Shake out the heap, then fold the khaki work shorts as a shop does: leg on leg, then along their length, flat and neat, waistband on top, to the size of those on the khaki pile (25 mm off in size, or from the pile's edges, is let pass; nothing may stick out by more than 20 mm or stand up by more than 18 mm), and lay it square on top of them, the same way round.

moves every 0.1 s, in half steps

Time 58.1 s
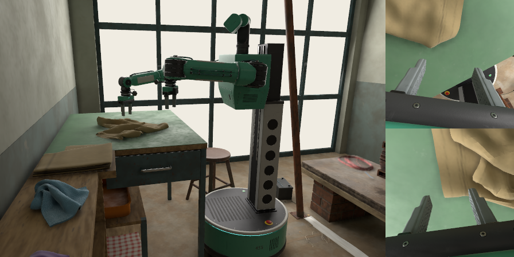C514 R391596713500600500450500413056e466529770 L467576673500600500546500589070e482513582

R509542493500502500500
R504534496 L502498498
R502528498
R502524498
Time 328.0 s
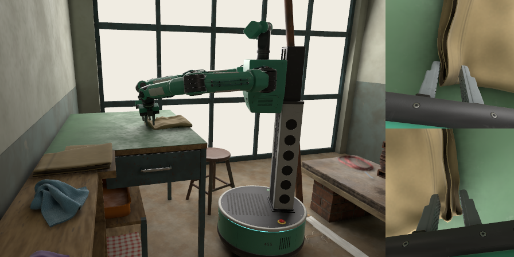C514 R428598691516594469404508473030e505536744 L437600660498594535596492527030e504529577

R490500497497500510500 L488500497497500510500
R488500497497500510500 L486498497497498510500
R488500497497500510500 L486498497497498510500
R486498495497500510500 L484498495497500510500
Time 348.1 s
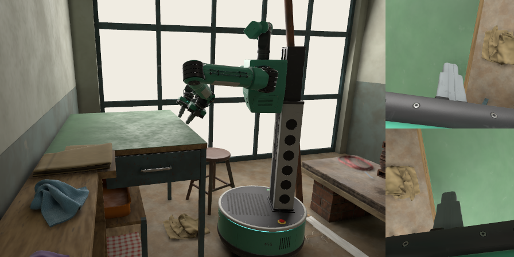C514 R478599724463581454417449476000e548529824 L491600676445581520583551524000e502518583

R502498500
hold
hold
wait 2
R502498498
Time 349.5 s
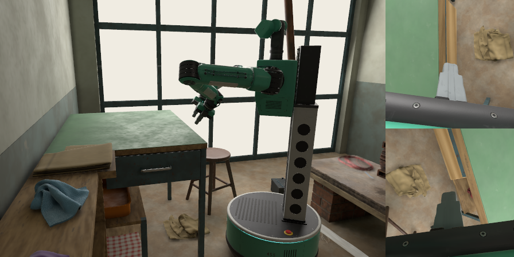C514 R502599726455581462414449493000e590528810 L505600676449581530585552507000e497518583

B465556431
B465555432
B467552436
B471547443
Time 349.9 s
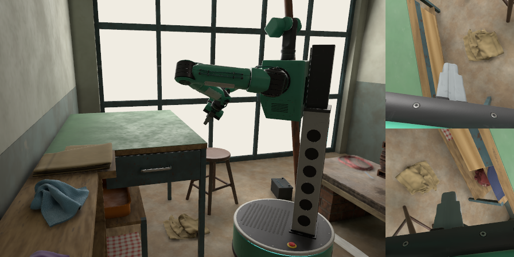C514 R528599722447581473415449512000e629529788 L521600673457581540585552488000e493518584

B475539452
B480530462
B486521474
B493510487
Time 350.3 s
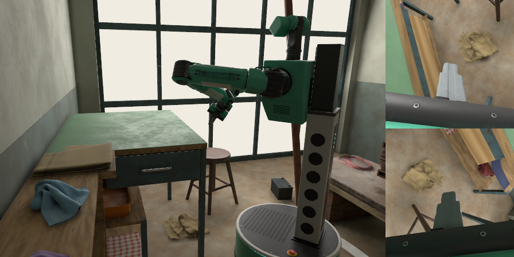C514 R539599718445581479417449520000e649529772 L527600670461581545583552479000e490518585

hold
hold
hold
hold
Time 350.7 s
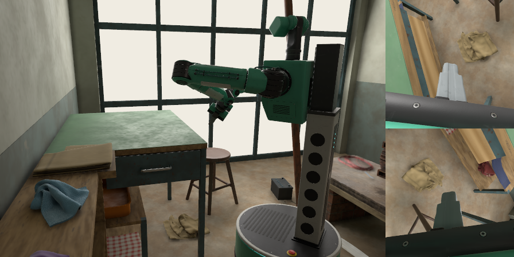C514 R539599719445581478417449521000e650529771 L527600671461581544583551479000e490518585

hold
hold
hold
R500494498502496500540 L500500498500496500540
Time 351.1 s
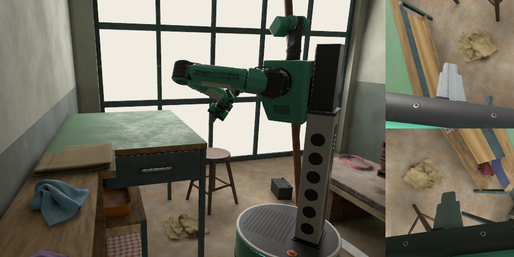C514 R539599719445581478417449520000e650529771 L527600670461581545583552479000e490518585

R498486498504492498540 L500502498500494502500
R496478500504490498540 L500504498500492502500
R494470502504492496535 L500506498498492502500
R492462503504492496500 L500508498498490502500
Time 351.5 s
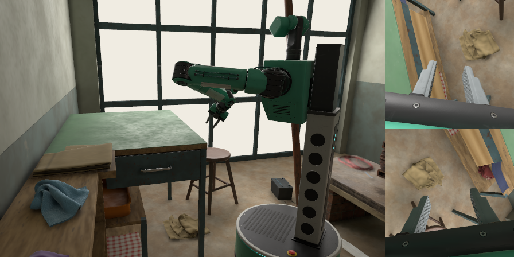C514 R538594719448582477414450513060e649526771 L527602670458581541584552484040e490519588

R490454503506490498500 L500510498500490504500
R488450501506490498500 L500512498500492502500
R486444501504490498500 L500514498500492502500
R486442501504492498500e482472495 L502514498500492502500
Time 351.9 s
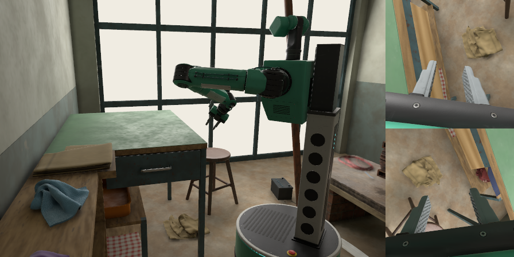C514 R536583720451584476413451505060e647521770 L527605670454580538584554489040e491522591

R484440501504492498500e482470495 L502514498498492502520
R486440499504490498500e482474495 L502514502498490502500
R486442499504490496500e482474495 L502514504498488504500
R486446497506490496500 L501516508498488504500
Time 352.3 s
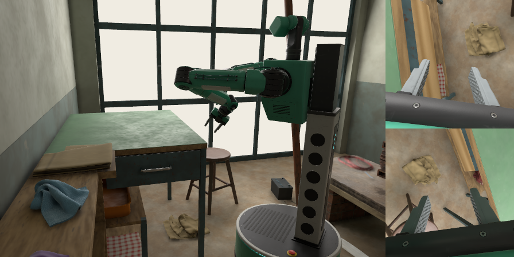C514 R533571720455586476412453497060e644515769 L527608671449580533583555495060e492525596

R486448495506492498500 L501518510498488504500
R486450493504492498500 L503520514498488502500
R487450491504490498500 L505520518498488502500
R485448489506490500500 L505520522498488504500
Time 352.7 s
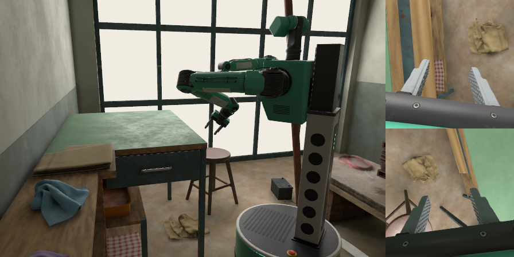C514 R530561719457587476412454489060e640511768 L527612675445579527582557501060e495529603

R483446487506492500500 L506522524498490504500
R481442485504492498500e471472488 L506524524498490504500
R481442485504490498500e471470486 L504524526498488502500
R481444485504490500500e471474486 L506524526498488502500
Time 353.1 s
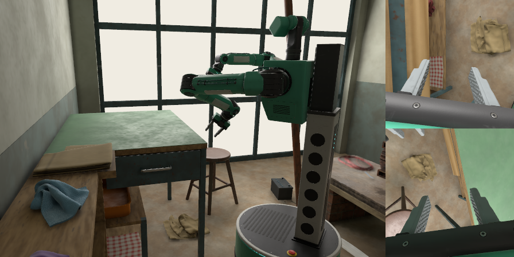C514 R526549717459588476413455482060e635505766 L528618681441578520581559507060e499535612

R481446485504492500500 L508524529498488502500
R481450487506492500500 L508524529498488504500
R483456487506490498500 L508524527498488504500
R485460487504490498500 L510524525498490502500
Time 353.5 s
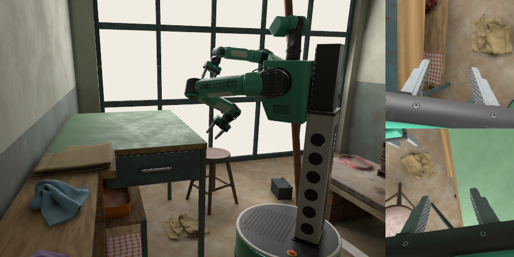C514 R522539714462589476414456474060e629500763 L530624687438577513579561513060e504540620

R489466489504492498500 L511524523498490502500
R493476491506492500500 L511526523498488504500
R496484494506490500500 L512526525498488502500e532526536
R498492496 L516528527500488502500e534524536
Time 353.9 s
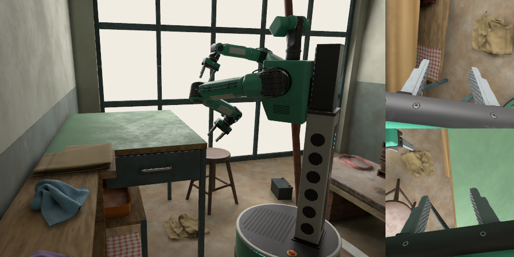C514 R520535713464590477416458467060e626498761 L532629693436577507576562518060e510546628

L518530527500490502500
L522534528498490502500
L522534530498488502500
L522532530498488502500
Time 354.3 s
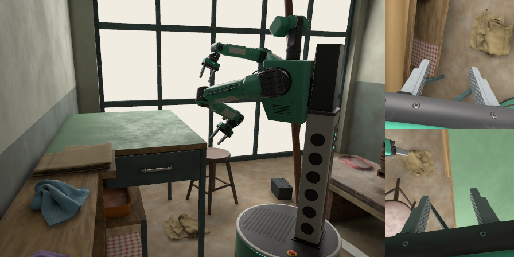C514 R520535713464590477416458467060e626498761 L537637700434575500573564524060e518553635

L522532528498490502500
L520530525498490502500
L519526523498490502500
L517522519498488502500
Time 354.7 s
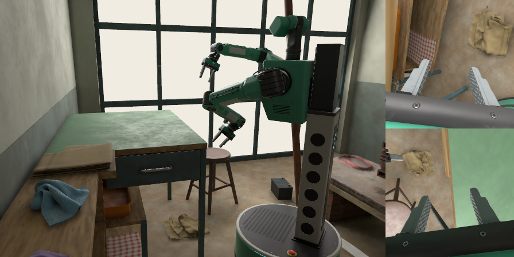C514 R520535713464590477416458467060e626498761 L541643705434574493570565528060e528559642

L515518515500488502500
L511512511500490502500
L508508505498490502500
hold
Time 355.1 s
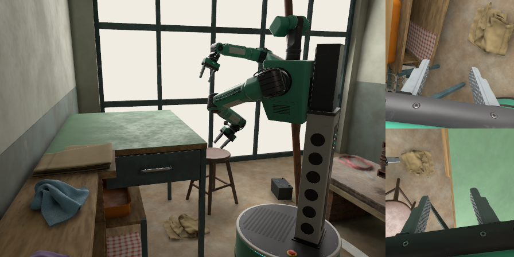C514 R520535713464590477416458467060e626498761 L543646707433573486567567532060e535563645

hold
hold
R500500496 L500498498
R500504496e498504498 L500504498e502508500
R500510496e498510498 L500512498e502516500
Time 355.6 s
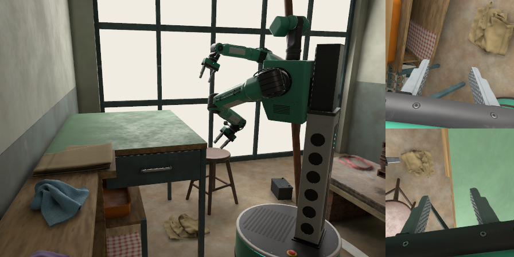C514 R520535713464590477416458467060e626498761 L543647707433573487567567532060e535564645

R500516498e498520498 L500518498e502522500
R500524498e498528500 L500522498e502528502
R502530498e498536500 L500530498e502534502
R502536496e496542500 L500536498e502540502
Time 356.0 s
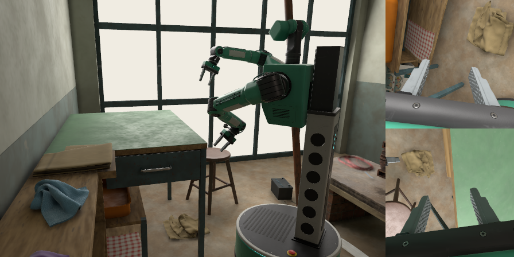C514 R520541713464590477416458467060e626503761 L543652707433573486567567532060e535569645

R500542496e496546500 L500542498e504544500
R500548496e496548502 L502546498e506548500
R500546498e496546500 L502546498e506546500
R500542498e498544500 L502542498e504544502
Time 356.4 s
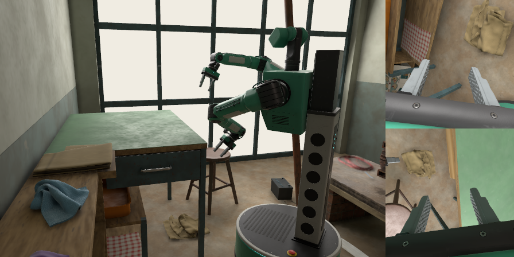C514 R520551713464590477416458467060e626512761 L543662707433573487567567532060e536579645

R500540498e498544500 L500540498e502544500
R502536496e496544500 L500536498e500542500
R502536496e498544500 L500536498e500542500
R500538498e496544500 L500538498e502542502
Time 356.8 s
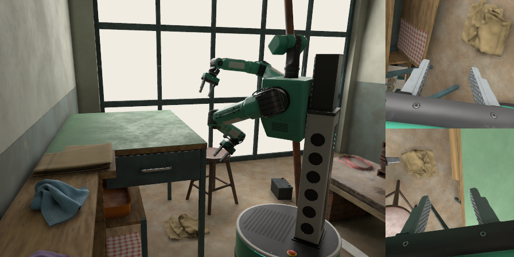C514 R520559713464590477416458467060e626521761 L543671707433573487567567532060e536587645

R500542498e496544500 L500542498e504544502
R500540498e496542500 L500538500e502542502
R502540496e498544500 L500540498e502544500
R500538496e496544500 L500538498e502542500
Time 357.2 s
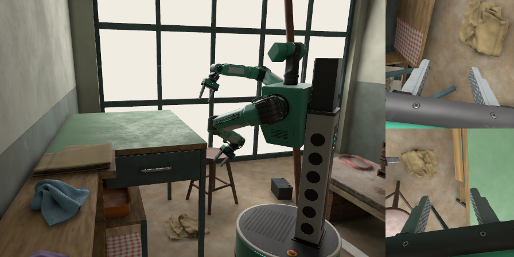C514 R520568713464590477416458467060e626530761 L543680708433573487567567532060e536596645

R500538498e496542500 L500538498e502542500
R500536498e496542500 L500538500e502542502
R502536498e498542500 L500538498e502542502
R502538498e498542500 L502538498e502542500
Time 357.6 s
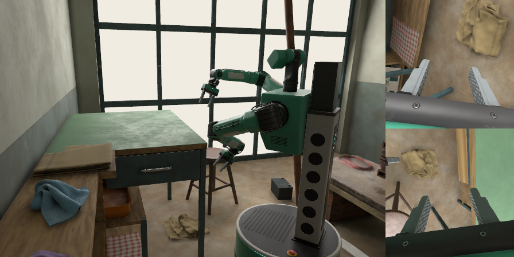C514 R520577713464590477416458467060e626538761 L543688708433573487567567532060e536605645

R500538498e496542500 L500536498e502542500
R500534496e496542500 L500534498e500540500
R500538496e496544500 L500538498e502542500
R500536498e498542500 L500538498e502540502
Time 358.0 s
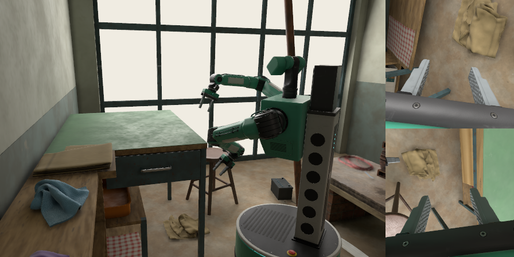C514 R520585713464590477416458467060e626547761 L543697707433573487567567532060e536613645

R500538498e498542500 L500538498e502540502
R500536498e498540500 L500536500e502540500
R500538496e496540500 L502536500e502542500
R500538498e498542500 L500538498e502542500
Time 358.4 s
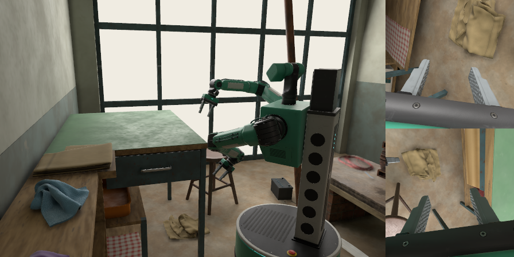C514 R520594713464590477416458467060e626555761 L543705708433573487567567532060e536621645

R502538498e498542500 L500538498e502542500
R502538498e498542500 L500536498e502540500
R500536498e496542500 L500536500e502540502
R500536498e496542500 L500536500e500540502
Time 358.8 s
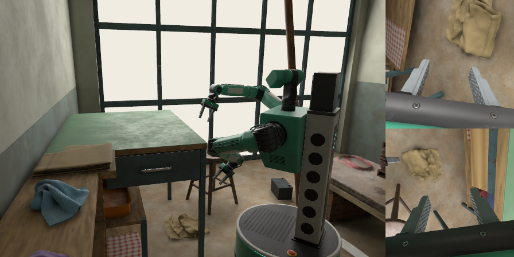C514 R520602713464590477416458467060e626564761 L543713707433573487567567532060e536630645

R500538498e498544500 L500538498e500544500
R500540496e498544500 L500540498e502544500
R500540498e496544500 L500540498e502544500
R500540498e498544500 L500540498e502542500
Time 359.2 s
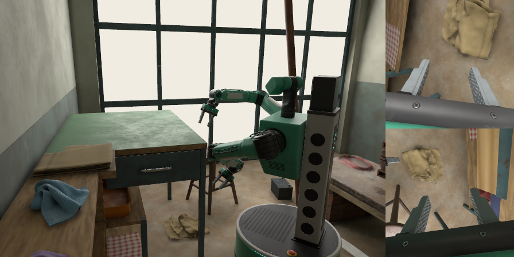C514 R520611713464590477416458467060e626572761 L543722707433573487567567532060e536639645

R502538498e498544500 L500538498e502542500
R502536498e498542500 L500536500e502540500
R500536498e498540500 L502536500e502542500
R500538498e496542500 L502538498e502542500
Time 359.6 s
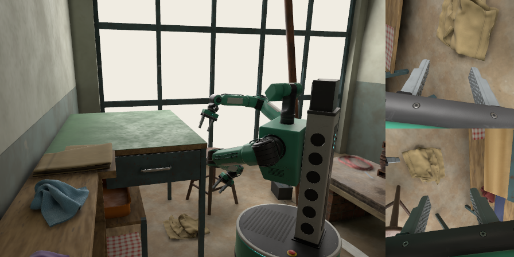C514 R520619713464590477416458467060e626581761 L543731707433573487567567532060e536647645

R500536498e496542500 L500538498e502540500
R500536498e498540500 L498536500e502538500
R500534498e498538500 L500534500e502538502
R500534496e498540498 L500534498e500540500
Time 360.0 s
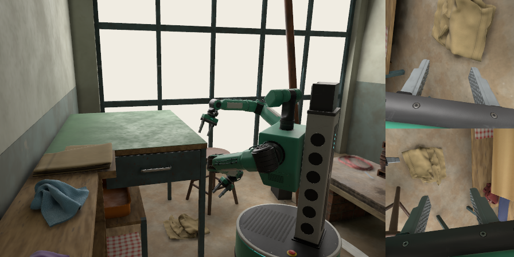C514 R520627713464590477416458467060e626589761 L543739707433573487567567532060e536655645

R500532498e498540498 L500532498e498540500
R500528498e498538498 L500528500e496536500
R502522498e498530498 L500520500e498528502
R502514498e498520500 L500512498e500518500
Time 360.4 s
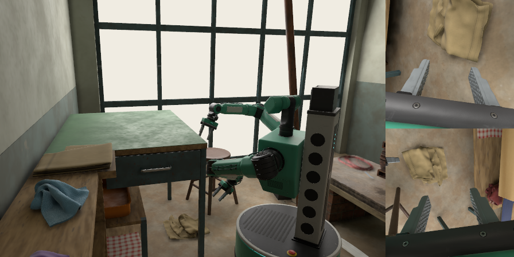C514 R520634713464590477416458467060e626596761 L543745707433573487567567532060e535662645

R500506498 L500506498
hold
hold
hold
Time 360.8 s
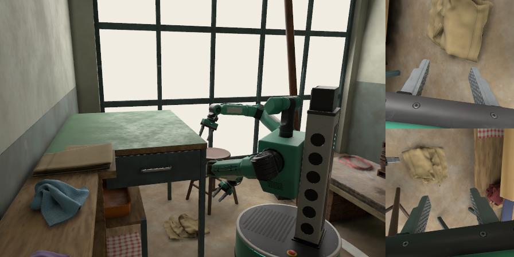C514 R520635713464590477416458467060e626597761 L543746707433573487567567532060e535663645

L500500500
R500506498e498510500 L500506500e502510500
R500518498e498524500 L500518500e502522500
R500532498e498538500 L500532498e502536500
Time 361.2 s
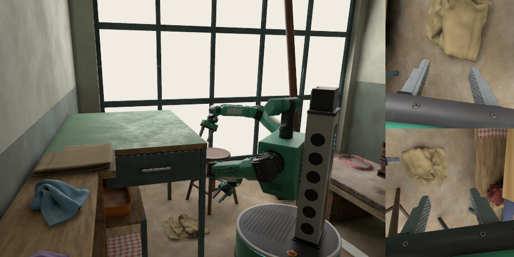C514 R520638713464590477416458467060e626599761 L543749707433573487567567532060e535665645

R500544498e498544500 L500544498e504544500
R502548498e498548502 L500548498e506548500
R502544498e498544502 L502544500e504544500
R500538498e498542500 L500538500e502542500
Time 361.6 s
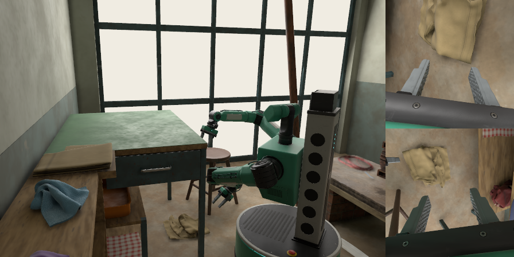C514 R520648713464590477416458467060e626608761 L543759707433573487567567532060e536674645

R500538498e498542500 L500538500e502542500
R500536498e498542500 L500536500e500540500
R500538498e498542500 L500538500e502542500
R500534498e498540500 L500534500e500540500
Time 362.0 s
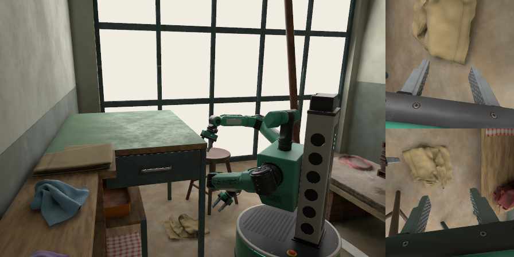C514 R520656713464590477416458467060e626616761 L543767707433573487567567532060e536683645

R500536498e498542500 L500536498e500540500
R500536498e498542500 L500538498e500542500
R500540500e498544500 L500540500e502542500
R500532500e498540500 L500532500e500538500
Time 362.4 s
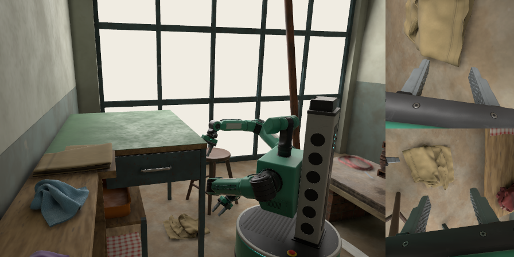C514 R520664713464590477416458467060e626625761 L543776707433573487567567532060e536691645

R502520498e498530498 L500520500e496528500
hold
hold
R500498498
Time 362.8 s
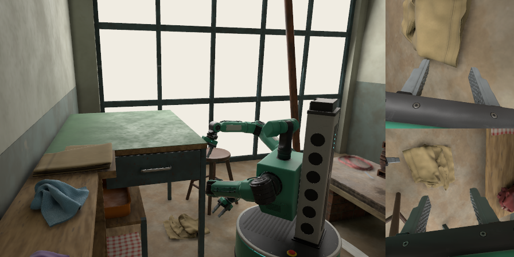C514 R520666713464590477416457467060e626628761 L543777707433573487567567533060e535694645

hold
hold
L498502498500500502500
L494508496498498504500
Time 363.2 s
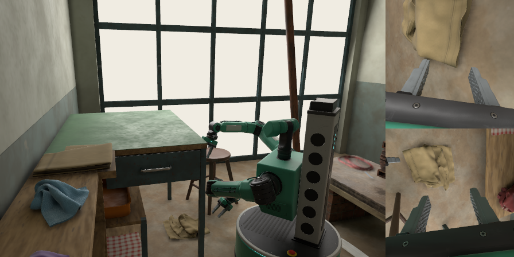C514 R520666713464590477416458467060e626628761 L542778707433573486566568532060e535695645

L490516493498498504500
L489524491498498504500
L485530489498500504500
L483532489498500504500
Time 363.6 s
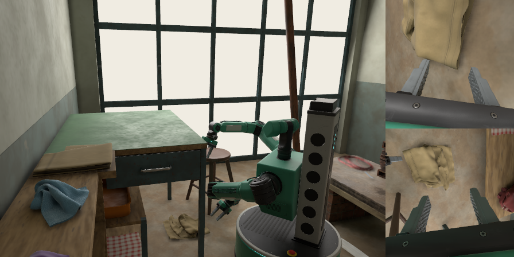C514 R520666713464590477416458467060e626628761 L539783705431570484564570531060e537697645

L481532489498498504500
L483534489498498504500
L483532491498500504500
L485526491498500504500
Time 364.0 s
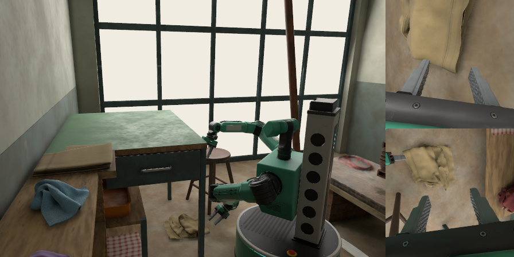C514 R520666713464590477416458467060e626628761 L536791703429568482562573530060e539702644

L490518493498498504500
L494510496498498504500
L496504498
hold
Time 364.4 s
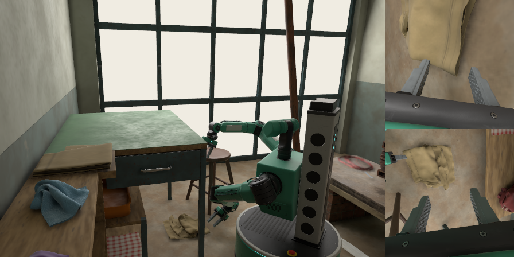C514 R520666713464590477416458467060e626628761 L534793702428566480560574530060e541704644

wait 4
L500498502
hold
hold
hold
